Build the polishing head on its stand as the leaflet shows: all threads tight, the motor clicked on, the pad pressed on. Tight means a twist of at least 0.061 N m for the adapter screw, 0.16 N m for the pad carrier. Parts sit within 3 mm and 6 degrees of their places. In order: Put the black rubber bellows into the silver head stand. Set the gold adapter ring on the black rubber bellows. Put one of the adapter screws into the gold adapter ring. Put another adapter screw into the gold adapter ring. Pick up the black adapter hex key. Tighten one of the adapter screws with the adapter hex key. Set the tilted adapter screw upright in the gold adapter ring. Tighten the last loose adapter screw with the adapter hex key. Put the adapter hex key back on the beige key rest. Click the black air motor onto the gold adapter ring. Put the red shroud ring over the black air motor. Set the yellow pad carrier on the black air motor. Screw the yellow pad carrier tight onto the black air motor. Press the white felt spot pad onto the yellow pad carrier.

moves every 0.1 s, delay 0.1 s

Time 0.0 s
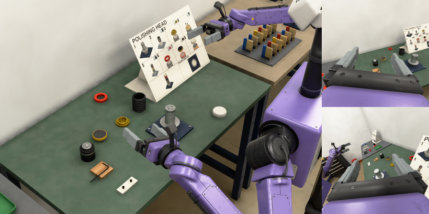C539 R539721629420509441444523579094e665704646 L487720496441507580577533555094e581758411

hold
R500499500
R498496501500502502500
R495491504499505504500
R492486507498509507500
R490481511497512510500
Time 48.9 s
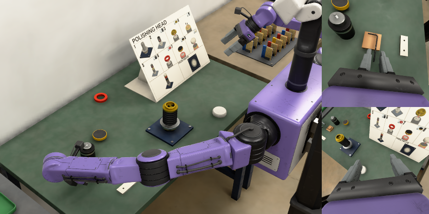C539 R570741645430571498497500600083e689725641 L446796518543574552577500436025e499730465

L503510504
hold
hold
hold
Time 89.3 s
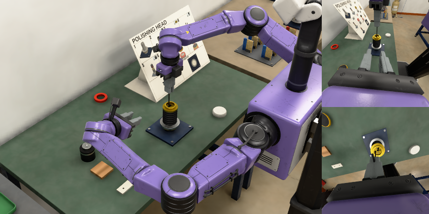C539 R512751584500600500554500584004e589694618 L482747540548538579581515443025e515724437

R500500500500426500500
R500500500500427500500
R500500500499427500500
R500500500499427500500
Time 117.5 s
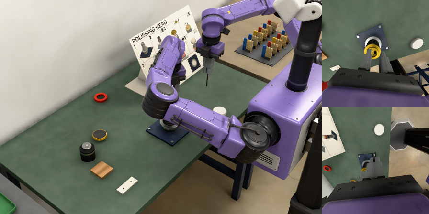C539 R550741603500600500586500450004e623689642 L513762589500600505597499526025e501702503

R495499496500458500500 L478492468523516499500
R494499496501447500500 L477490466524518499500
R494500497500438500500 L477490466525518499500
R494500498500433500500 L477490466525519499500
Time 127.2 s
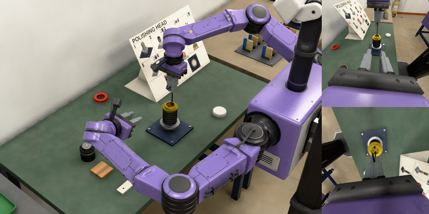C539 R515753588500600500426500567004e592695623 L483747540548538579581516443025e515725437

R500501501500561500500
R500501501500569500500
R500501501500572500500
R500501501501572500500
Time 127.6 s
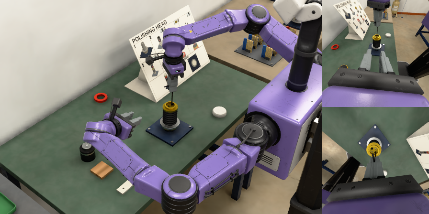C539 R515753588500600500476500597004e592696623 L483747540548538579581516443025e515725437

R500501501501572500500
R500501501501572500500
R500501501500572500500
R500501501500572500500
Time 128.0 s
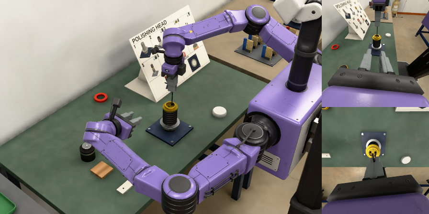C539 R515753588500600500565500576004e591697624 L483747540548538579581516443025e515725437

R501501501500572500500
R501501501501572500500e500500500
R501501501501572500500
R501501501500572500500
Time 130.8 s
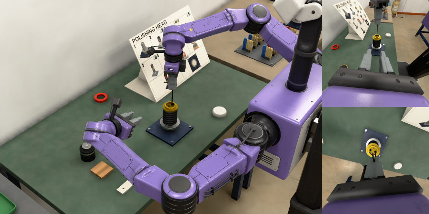C539 R515751588500600501499499600004e592694622 L483747540548538579581516443025e515725437

R501500499499427500500
R501500500500427500500
R501500500500427500500
R500500500500427500500
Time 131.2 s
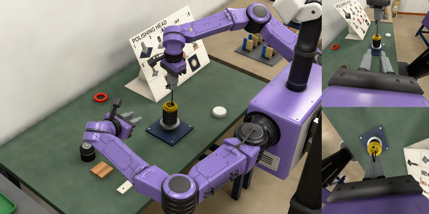C539 R515751588500600500424500564004e592694623 L483747540548538579581516443025e515725437

R500501500500426499500
R500501500500426500500
R501502500500428500500
R501501500500436500500
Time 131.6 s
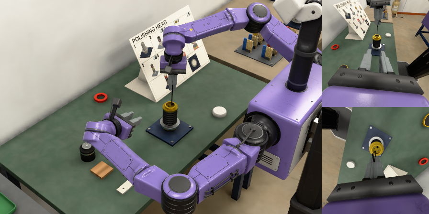C539 R515751588500600500401500483004e592694622 L483747540548538579581516443025e515725437

R501502500500448500500
R501503500500467499500
R500505500
R500505500500495500500
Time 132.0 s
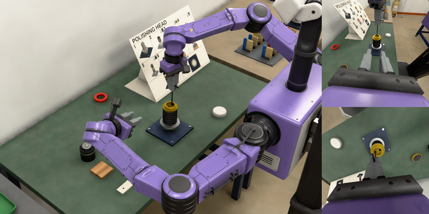C539 R516752588500600500424500435004e592694623 L483747540548538579581516443025e515725437

R500504500
hold
R500501501500500500500
hold
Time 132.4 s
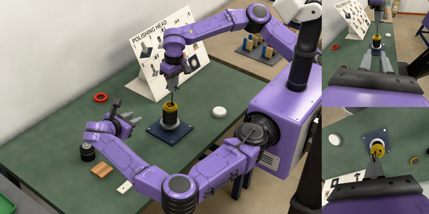C539 R516753588500600500427500431004e592694623 L483747540548538579581516443025e515725437

hold
R500501500
hold
R500501500500508500500
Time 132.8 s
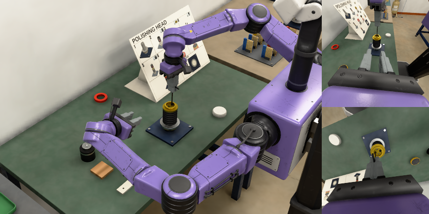C539 R516753588500600500427500432004e592694623 L483747540548538579581516443025e515725437

R500501500500522500500
R500501500500540500500
R500501500500556500500
R500501500500567500500
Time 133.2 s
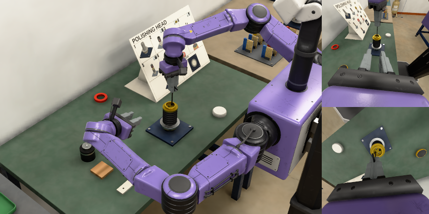C539 R516753588500600500407500463004e592695623 L483747540548538579581516443025e515725437

R500501500500573500500
R500501500500574500500
R500501501500575500500
R500501501500575500500
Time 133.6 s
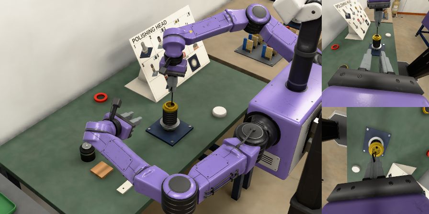C539 R515753588500600500411500545004e592695623 L483747540548538579581516443025e515725437

R500501501500575500500
R500501501501575500500
R500501501501575500500
R500501501501575500500
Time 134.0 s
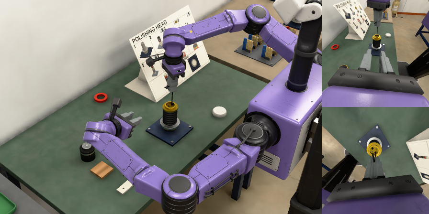C539 R515753588500600500478500598004e592696623 L483747540548538579581516443025e515725437

R500501501500574500500
R500501501500574500500
R500501501500574500500e500500500
R500501501501575500500
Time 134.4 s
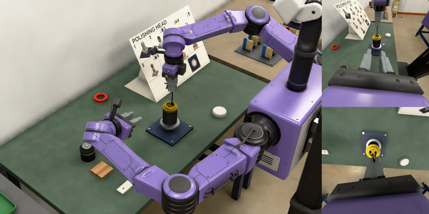C539 R515753588500600500560500580004e591697624 L483747540548538579581516443025e515725437

R500501501501575500500
R501501501501574500500
R501501501500574500500
R501501501500574500500
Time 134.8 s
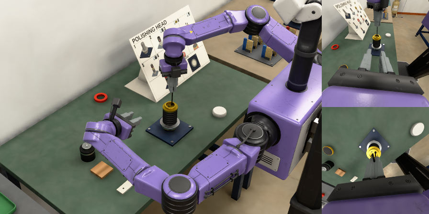C539 R515753588500600500599500516004e591697624 L483747540548538579581516443025e515725437

R501501501500574500500
R501501500500574500500
R500501500500574500500
R500501500500569499500
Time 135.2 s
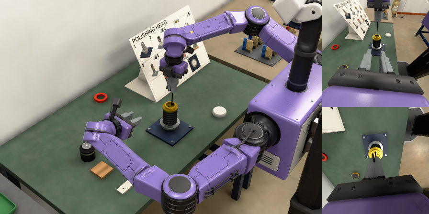C539 R516753588499600500568501427004e591699625 L483747540548538579581516443025e515725437

R500501500500560499500
R500500500500542500500
R501497500500520500500
R501495501500497500500
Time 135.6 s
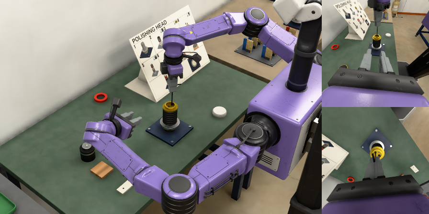C539 R516753588500600500519500402004e591700625 L483747540548538579581516443025e515725437

R500495501500477500500
R500496501500459500500
R501498500500443500500
R500498500500433500500
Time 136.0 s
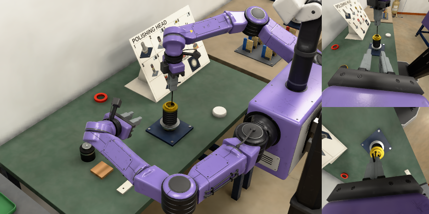C539 R516752588500600500555500417004e591698625 L483746540548538579581516443025e515725437

R500498500500429500500
R500498500500428500500
R500498500500427500500
R500498500500427500500
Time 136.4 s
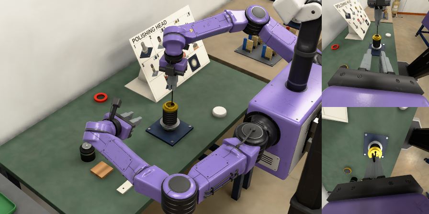C539 R516751588500600500599500486004e592697624 L483747540548538579581516443025e515725437

R500498500500427500500
R499499500500427500500
R499499500500427500500
R500499500500427500500
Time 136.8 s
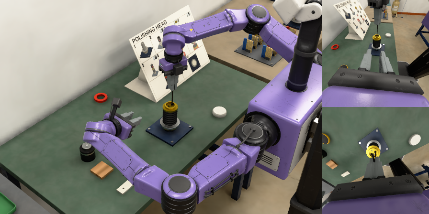C539 R515751588500600500582500557004e592696623 L483747540548538579581516443025e515725437

R500499500500426500500
R501500500500426500500
R500500500500426500500
R500500500500427500500
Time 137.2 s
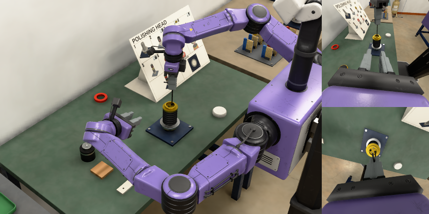C539 R515751588500600500499500600004e592695623 L483747540548538579581516443025e515725437

R500500500500427500500
R501500499500427500500
R501500499500427500500
R501500500500427500500
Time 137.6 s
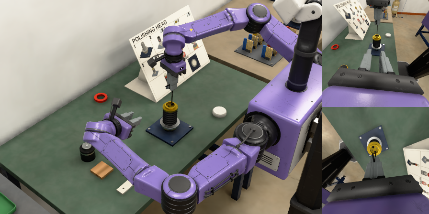C539 R515751588500600500431499572004e592694623 L483747540548538579581516443025e515725437

R501501500500427499500
R501501500500426499500
R500502500500426499500
R500501500500432500500
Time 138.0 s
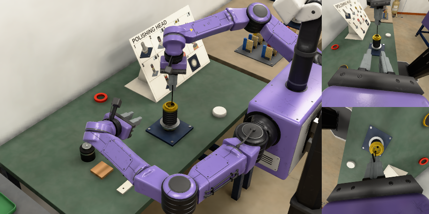C539 R516751588500600500401500484004e592694622 L483747540548538579581516443025e515725437

R500502500500441500500
R501503500500457500500
R501505501
R501505501500490500500
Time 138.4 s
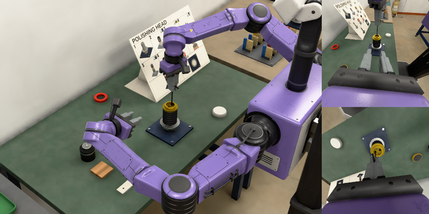C539 R516752588500600500424500435004e592694622 L483747540548538579581516443025e515725437

R500504500
R500504500
hold
hold
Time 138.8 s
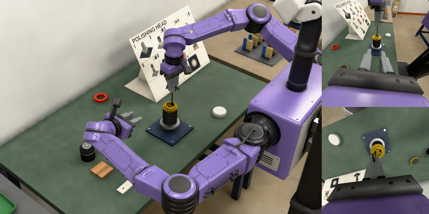C539 R516753588500600500427500431004e592694623 L483747540548538579581516443025e515725437

R500501501500515500500
R500501501500531500500
R500501501500551500500
R500501500500563500500
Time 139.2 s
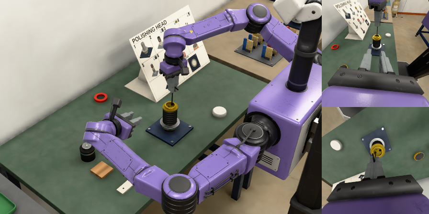C539 R516753588500600500411500454004e592695623 L483747540548538579581516443025e515725437

R500501500500571500500
R500501501500574500500
R500501501500575500500
R500501501500575500500
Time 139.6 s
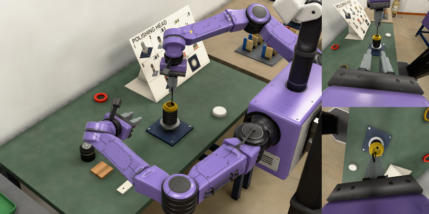C539 R516753588500600500403500525004e592695623 L483747540548538579581516443025e515725437

R500501501500575500500
R500501501500575500500
R500501501500575500500
R500501501500575500500
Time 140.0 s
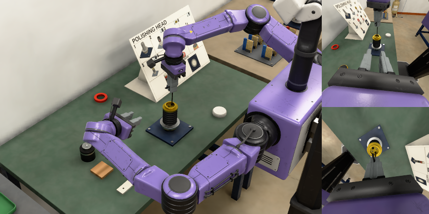C539 R515753588500600500457500590004e592696623 L483747540548538579581516443025e515725437

R500501501501575500500
R500501501501575500500
R500501501500575500500
R500501501500575500500
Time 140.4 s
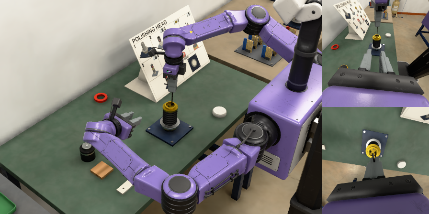C539 R515753588500600500541500591004e591697624 L483747540548538579581516443025e515725437

R500501501500575500500e500500500
R501501501500575500500
R501501501500574500500
R501501501500574500500
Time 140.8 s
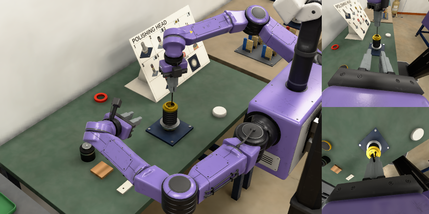C539 R515753588499600500599501516004e592697624 L483747540548538579581516443025e515724437

R500501501500574499500
R500501500500574499500
R500501500500574499500
R501501500500573500500
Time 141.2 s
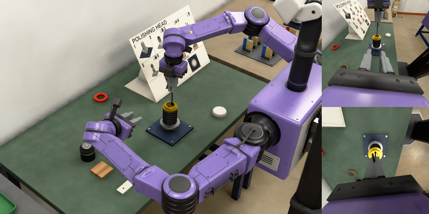C539 R515753588500600500582500443004e591698625 L483747540548538579581516443025e515724437

R501501500500565500500
R501501500500552500500
R500498500500530500500
R500496500500509500500
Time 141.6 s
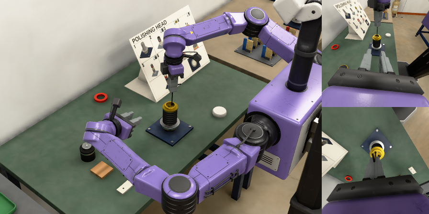C539 R516753588500600500521500402004e591700625 L483747540548538579581516443025e515724437

R500495500500486500500
R500495501500469500500
R500496500500451500500
R500498500500438500500
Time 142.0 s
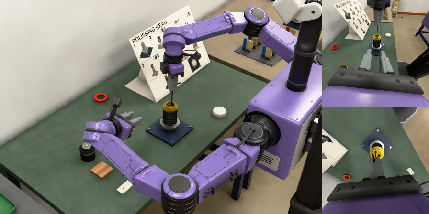C539 R516752588500600500540500408004e591699625 L483747540548538579581516443025e515724437

R500499500500430500500
R500499501500428500500
R501498500500427500500
R500497500500427500500
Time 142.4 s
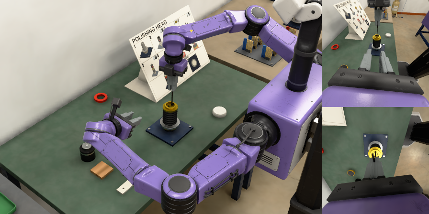C539 R515752588500600500594500465004e591698624 L483747540548538579581516443025e515724437

R500498500500427500500
R499499500500427500500
R500499500500427500500
R500499500500426500500
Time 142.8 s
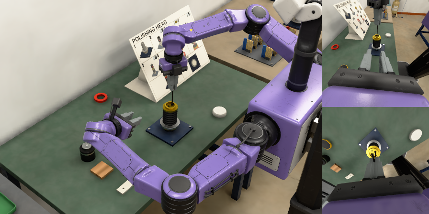C539 R515751588500600500582500557004e592696623 L483747540548538579581516443025e515724437

R500499500500426500500
R500500500500426500500
R500500500500427500500
R500500500500427500500
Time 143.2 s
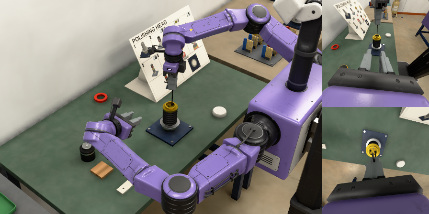C539 R515751588500600500510500600004e592695623 L483747540548538579581516443025e515724437

R500500500500427500500
R501500500500427500500
R501500499499427500500
R501500500499427500500
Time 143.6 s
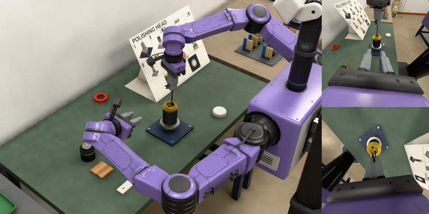C539 R515751588500600500431500572004e592694623 L483747540548538579581516443025e515724437

R501500500500426500500
R500501500500426500500
R500501500500427500500
R500502500500429499500
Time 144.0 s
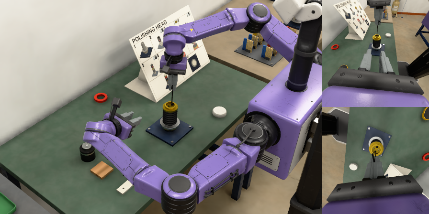C539 R515751588500600500400500505004e592694623 L483747540548538579581516443025e515724437

R501502500500436500500
R501502500500447500500
R501503500500467500500
R500505500500484500500
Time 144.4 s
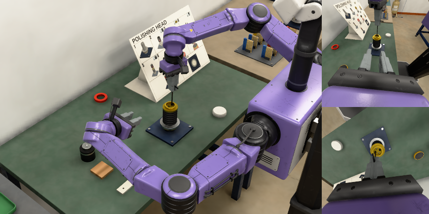C539 R516752588500600500422500438004e592694623 L483747540548538579581516443025e515724437

R500505500
R500504500
hold
R500501501500500500500
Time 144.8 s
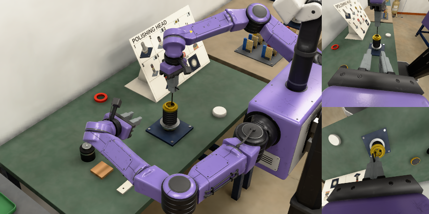C539 R516753588500600500427500432004e592694623 L483747540548538579581516443025e515724437

hold
hold
hold
R500501500501514500500
R500501500501530500500
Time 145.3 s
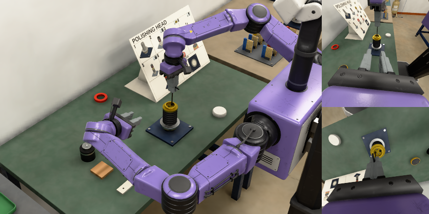C539 R516753588500600500427500432004e592695623 L483747540548538579581516443025e515724437

R500501500500550500500
R500501500500563500500
R500501501500571500500
R500501500500574500500
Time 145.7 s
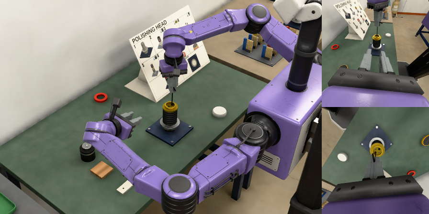C539 R516753588500600500400500493004e592695623 L483747540548538579581516443025e515724437

R500501501500574500500
R500501501500574500500
R500501501500574500500
R500501501501575500500
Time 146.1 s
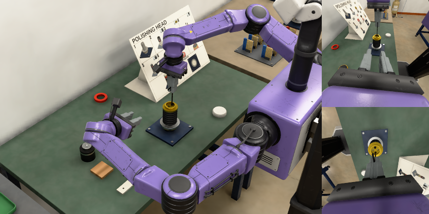C539 R515753588500600499423500564004e592696623 L483747540548538579581516443025e515724437

R500501501501575500500
R500501501501575500500
R500501501500575500500
R500501501500575500500
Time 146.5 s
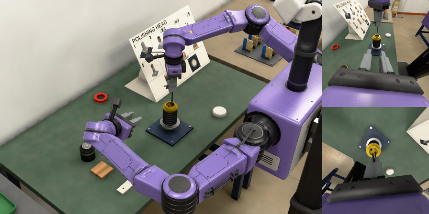C539 R515753588500600500510500599004e591697624 L483747540548538579581516443025e515724437

R500501501500574500500
R500501501501574500500
R501501501501574500500
R501501501500575500500
